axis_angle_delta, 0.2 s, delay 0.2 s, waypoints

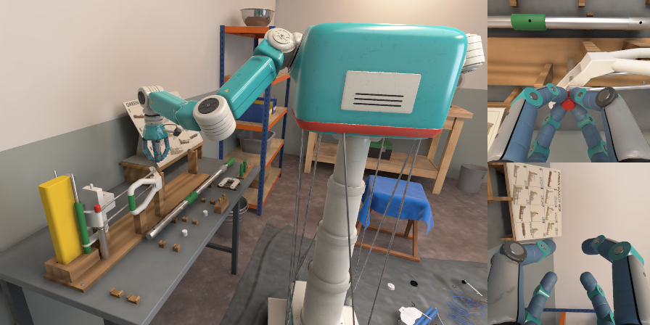R 308 125 434, 3 100 -3, 71 0 70, 42, tips 0 -28 123, 28 0 123, 0 28 123, -28 0 123. L -28 670 217, 1 -1 -100, -85 -53 -1, 9, tips 0 11 123, 11 0 122, 0 -11 123, -11 0 123. Base. Camera -920 295 584, 93 7 -37, 9 -99 4

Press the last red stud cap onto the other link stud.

right position: 0.0 0.0 0.0; gripper: 4.2; thumb: 0.0 0.0 -0.1; index: 0.0 0.0 0.0; middle: 0.0 0.1 0.0; ring: 0.0 0.0 0.0
left position: 0.1 1.5 0.0; rotation: 0.53 0.85 0.04 0.6; gripper: 0.0; thumb: 0.0 -1.2 -0.6; index: -1.6 0.0 -0.9; middle: 0.0 1.8 -1.0; ring: 1.8 0.0 -1.1
base: 0.0 0.0 0.0
